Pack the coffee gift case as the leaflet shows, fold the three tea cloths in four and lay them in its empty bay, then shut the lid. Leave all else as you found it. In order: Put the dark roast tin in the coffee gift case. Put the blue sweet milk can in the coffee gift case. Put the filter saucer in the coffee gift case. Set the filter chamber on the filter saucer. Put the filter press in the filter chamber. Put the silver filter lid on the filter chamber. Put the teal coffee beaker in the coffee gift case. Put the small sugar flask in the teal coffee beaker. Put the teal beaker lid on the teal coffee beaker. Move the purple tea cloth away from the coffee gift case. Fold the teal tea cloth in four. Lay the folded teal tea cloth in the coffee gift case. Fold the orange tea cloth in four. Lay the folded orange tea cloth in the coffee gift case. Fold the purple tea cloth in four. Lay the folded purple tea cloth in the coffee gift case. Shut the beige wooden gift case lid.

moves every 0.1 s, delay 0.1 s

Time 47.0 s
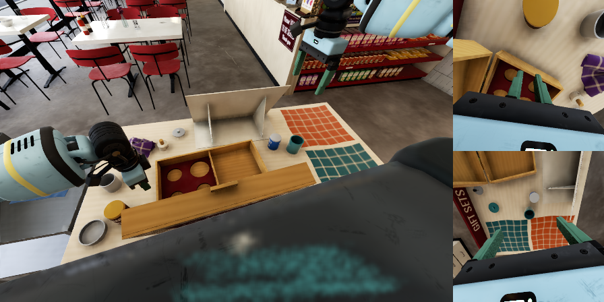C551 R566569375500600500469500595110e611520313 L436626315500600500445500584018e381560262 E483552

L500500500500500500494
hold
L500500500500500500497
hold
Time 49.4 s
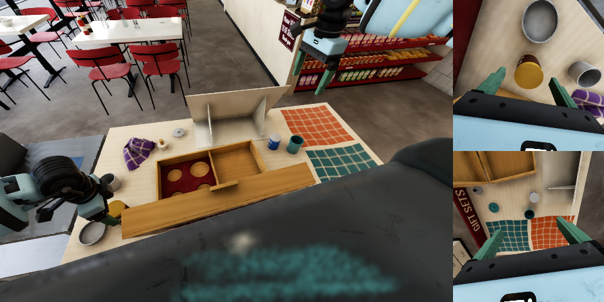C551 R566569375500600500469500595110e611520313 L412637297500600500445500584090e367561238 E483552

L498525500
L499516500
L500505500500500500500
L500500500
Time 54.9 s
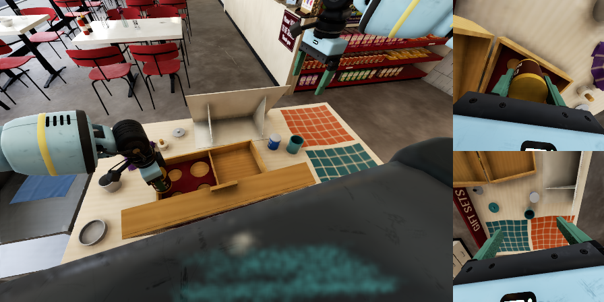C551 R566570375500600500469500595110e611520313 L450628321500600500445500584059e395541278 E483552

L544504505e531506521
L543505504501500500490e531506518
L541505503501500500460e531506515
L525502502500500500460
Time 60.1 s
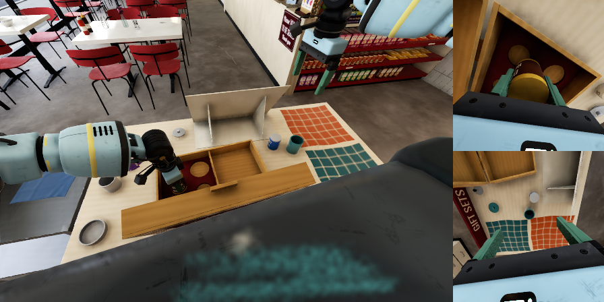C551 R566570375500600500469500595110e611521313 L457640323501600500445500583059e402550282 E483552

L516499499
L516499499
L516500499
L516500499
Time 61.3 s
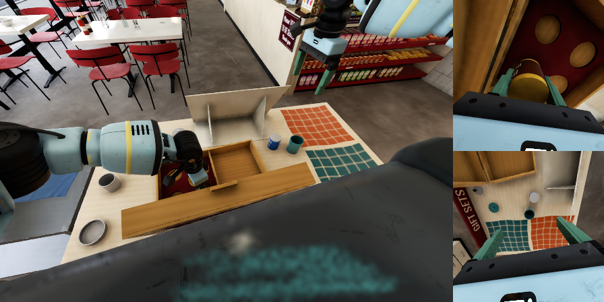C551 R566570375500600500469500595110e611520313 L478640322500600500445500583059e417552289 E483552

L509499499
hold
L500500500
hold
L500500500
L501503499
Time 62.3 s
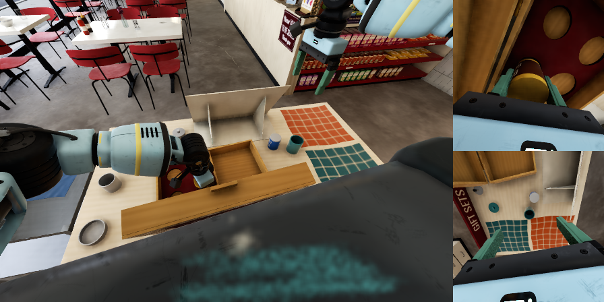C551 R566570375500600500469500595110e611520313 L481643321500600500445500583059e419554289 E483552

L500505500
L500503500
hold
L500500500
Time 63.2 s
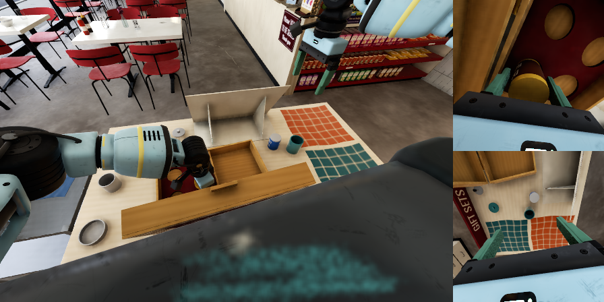C551 R566570375500600500469500595110e611520313 L481644321500600500445500584074e420555289 E483552

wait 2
L500483501
L499467501
L498460502
L495464501500500500509e492475498
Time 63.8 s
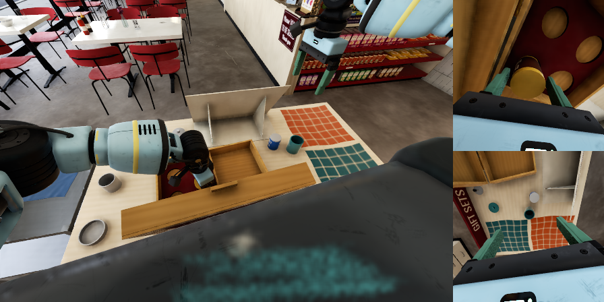C551 R566569375500600500469500595110e611520313 L481635322500600501445500583074e417548289 E483552

L478475500
L459488497500500500517
L450495496499500500500
L449494497499500500526
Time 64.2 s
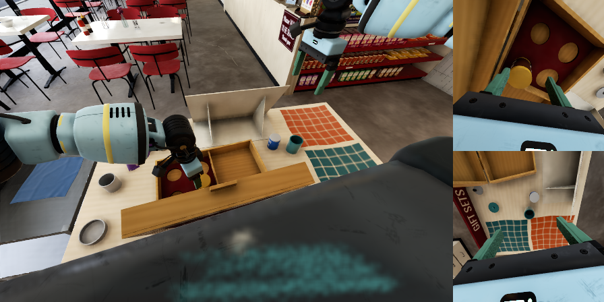C551 R566570375500600500469500595110e611521313 L468626322500600501445499583074e404542284 E483552

L450494496
L451495495
L456499492e470494477
L460503488
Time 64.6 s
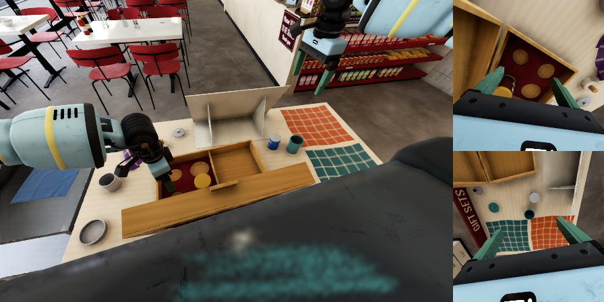C551 R566570375500600500469500595110e611521313 L447624320501600500445500583100e389540274 E483552

L463504485
L463504485
L463505485
L463505484
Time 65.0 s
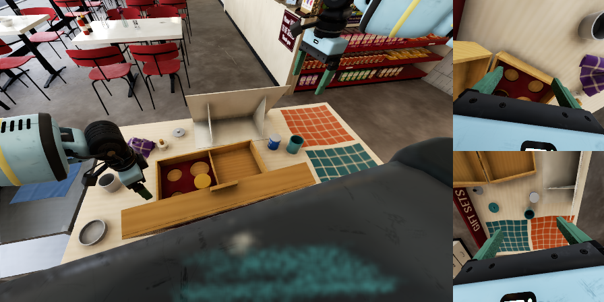C551 R566569375500600500469500595110e611520313 L430625313501600500445500584100e378540262 E483552

L463504485e481498473
L464505484
L467507481
L470510477
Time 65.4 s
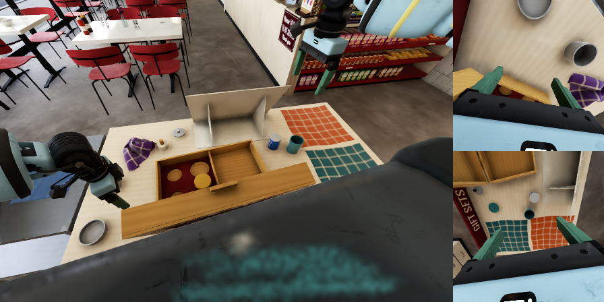C551 R566569375500600500469500595110e611521313 L415627306501600500445500584100e370540249 E483552

L471512474
L471512474500500501500
L472511474
L472511475
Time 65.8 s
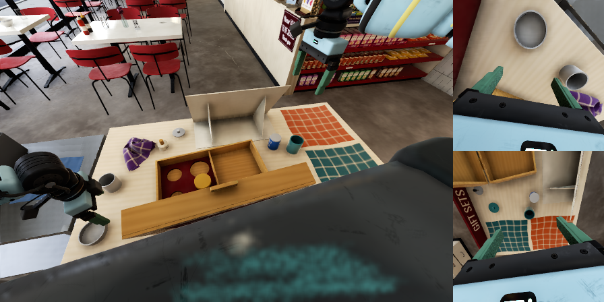C551 R566570375500600500469500595110e611520313 L402632295500600500445500584100e364543235 E483552

L473512475
L474511476
L483506485
hold
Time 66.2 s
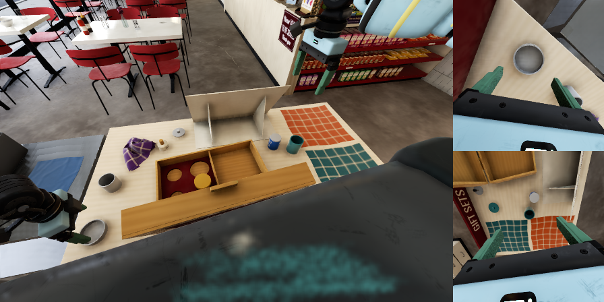C551 R566569375500600500469500595110e611520313 L391637284500600500445500583100e361545223 E483552

hold
hold
hold
hold
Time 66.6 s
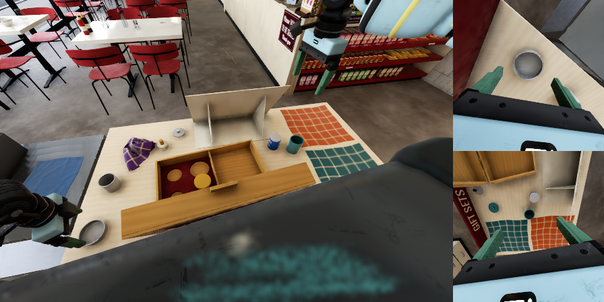C551 R566570375500600500469500595110e611520313 L390637284500600500445500584100e361545223 E483552

R498519501500500500466
R497539503
R497547504
R497545504e498513505
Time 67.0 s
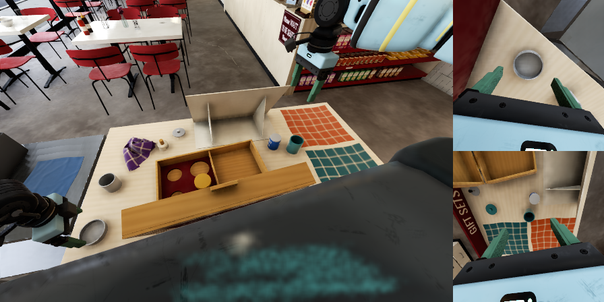C551 R565583376500600499469501595076e611526314 L390637284500600500445500584100e361545223 E483552

R497545504
R496545504
R496546504
R497545504
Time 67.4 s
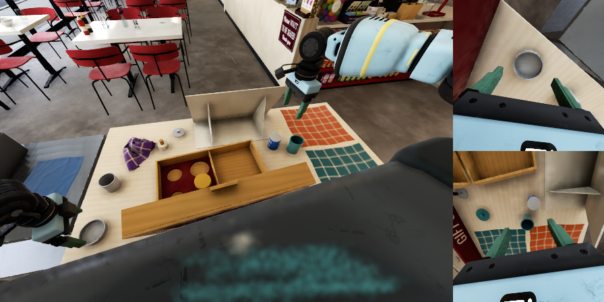C551 R564603378500600499468501595076e609533317 L390637284500600500445500584100e361545223 E483552

R496545505e489515508
R495545506e486515510 Le500503499
R494545507
R495543506500501500500 L500502499
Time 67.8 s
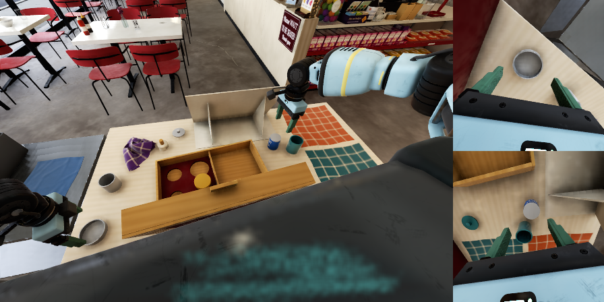C551 R562623380500600499468501595076e603541322 L390637284500600500445500584100e361546223 E483552

R496524505
R499508502
R500500500
hold
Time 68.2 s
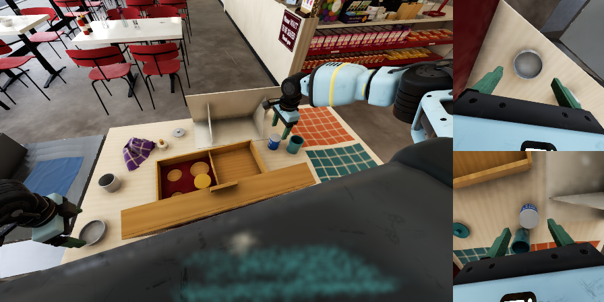C551 R561629381500600500469500595076e601544323 L390637284500600501445500584100e361546223 E483552

hold
R500503501
R500507501
R499511500
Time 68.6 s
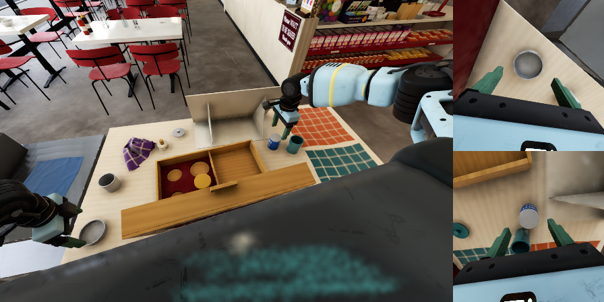C551 R561631381500600500469500595076e601545323 L390637284500600500445500584100e361546223 E483552

R499513500
R499517501
R499520501
R499522500e491509503
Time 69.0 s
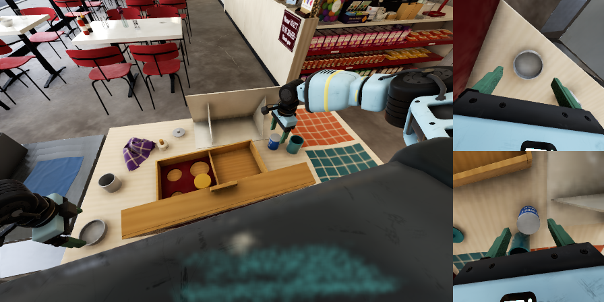C551 R560638381500600500469501595076e598549324 L390637284500600500445500584100e361546223 E483552

R499521501
R500518501
R500517500
R499512501
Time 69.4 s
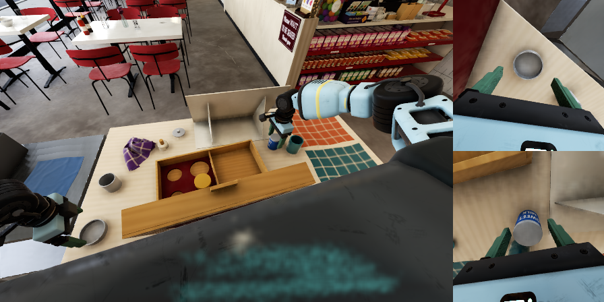C551 R560647382500600500469500595076e595553325 L390637284500600500445500584100e361546223 E483552

R499508500
hold
R500501500
R500500500500500500460
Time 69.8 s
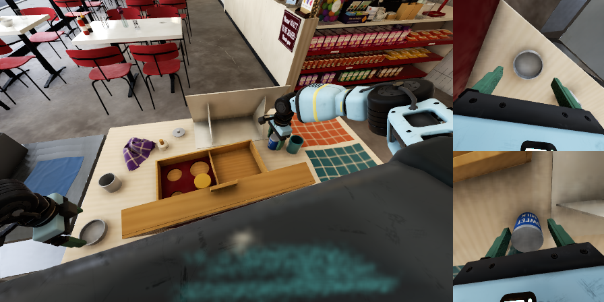C551 R560649382500600500469500595076e594555325 L390637284500600501445500584100e361546223 E483552

R500500500500500500460
R501500500500500500460
R501500500500500500460
R500500500500500500490
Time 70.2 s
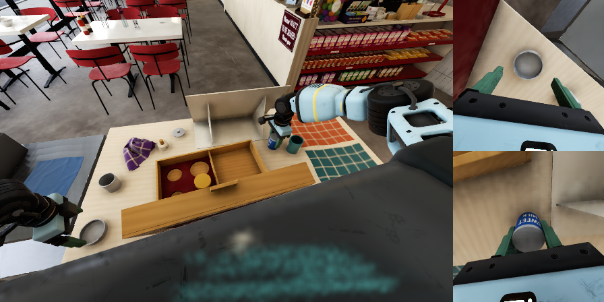C551 R560649382500600500469500595050e594555325 L390637284500600500445500584100e361546223 E483552

R500500500500500500490
R500500500500500500490
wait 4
R500497500
R500494500
R500490500
R499487499
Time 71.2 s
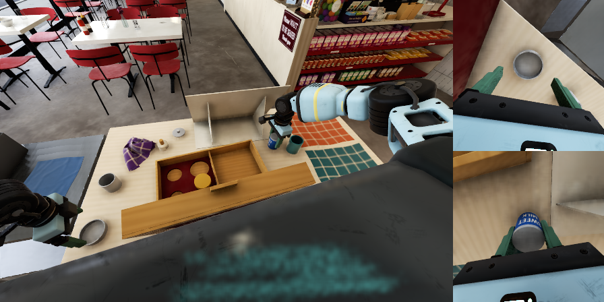C551 R560647382500600500469500595050e595554325 L390637284500600500445500584100e361546223 E483552

R499483499
R500481499
R499478499
R497477497e505485499
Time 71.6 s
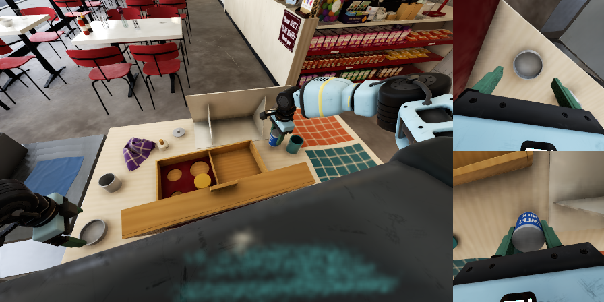C551 R560640381500600500469500595050e598549324 L390637284500600501445500584100e361546223 E483552

R492480494e503485500
R486485491
R482492488
R480495487
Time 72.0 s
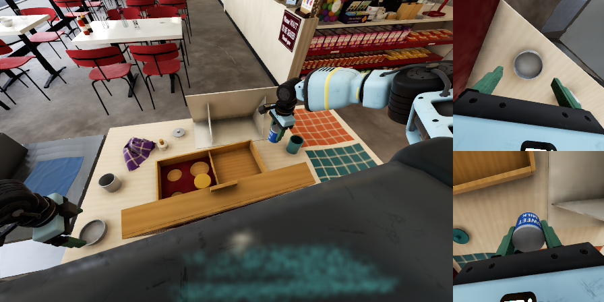C551 R555632378500600500469500595050e599544324 L390637284500600500445500584100e361546223 E483552

R479498487
R479499487
R479499487
R479499487e491496504
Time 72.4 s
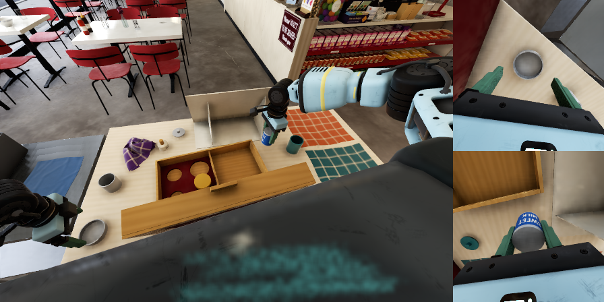C551 R545632372500600500469500595050e597544325 L390637284500600500445500584100e361546223 E483552

R479498487
R479499488
R479500489
R478500489
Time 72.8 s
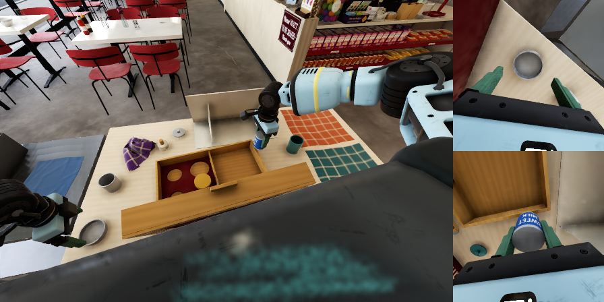C551 R537631367500600500469500595050e593543326 L390637284500600500445500584100e361546223 E483552

R477499490
R477499491
R477499492e482498505
R477500491e481497505
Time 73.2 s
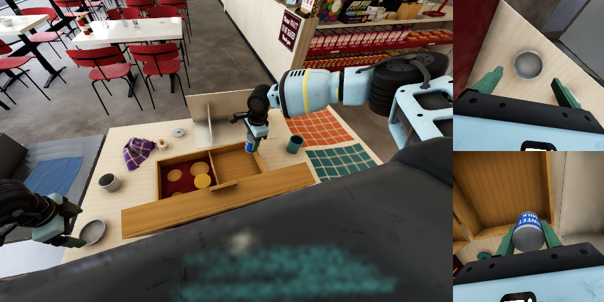C551 R527631363500600500469500595050e586543328 L390637284500600500445500584100e361546223 E483552

R477499492
R477500491499500500500
R477499491
R478499491
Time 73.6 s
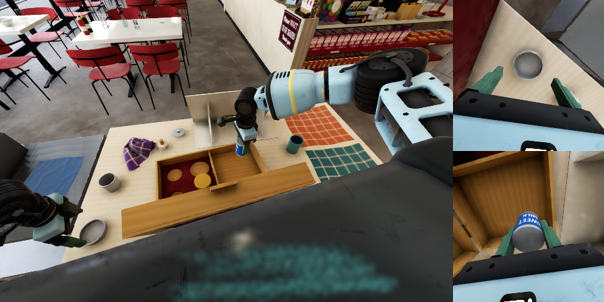C551 R517632360500600499469500595050e579543330 L390637284500600500445500584100e361546223 E483552

R480499492
R482499494
R484500495
R487500495
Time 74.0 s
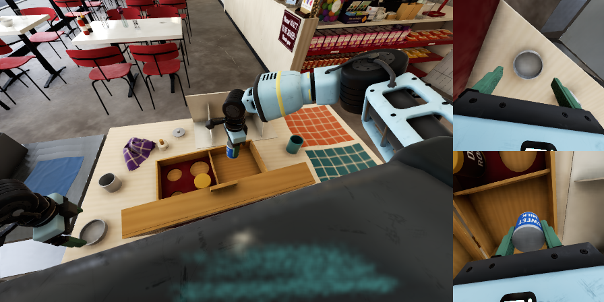C551 R508632356500600499469500595050e573544331 L390637284500600500445500584100e361546223 E483552

R491499496
R494499497
R496500499
Re496497501
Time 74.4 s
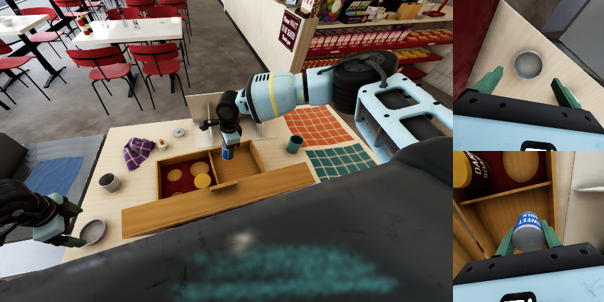C551 R504632355500600499469500595050e570544331 L390637284500600500445500584100e361546223 E483552

R500499500
hold
hold
R498500499
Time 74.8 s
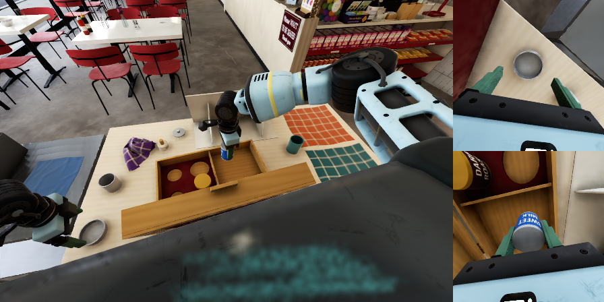C551 R504631355500600500469500595050e570543331 L390637284500600501445500584100e361546223 E483552

R495500498500501499500
R490499497
R487499496500501500500
R484500494500502500500
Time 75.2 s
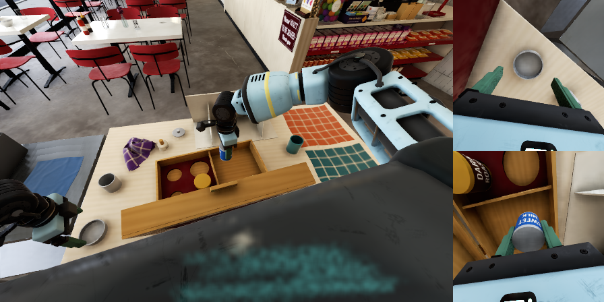C551 R501631354500600500470501595050e566544331 L390637284500600500445500584100e361546223 E483552

R482499493500503500500
R478499492500503500500
R476500492500503500500
R475500491500503500500e477500498
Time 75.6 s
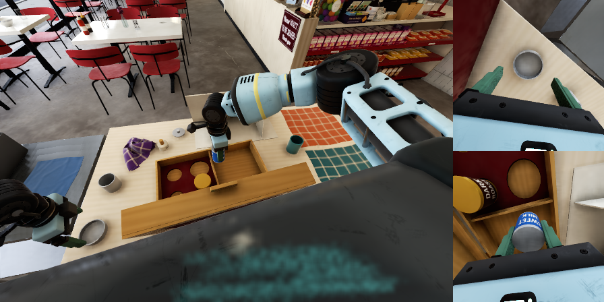C551 R493631351500600500474501596050e559545331 L390637284500600500445500584100e361546223 E483552

R474499491500504500500
R474498491501504500500
R475500491500503500500
R475499491500503501500
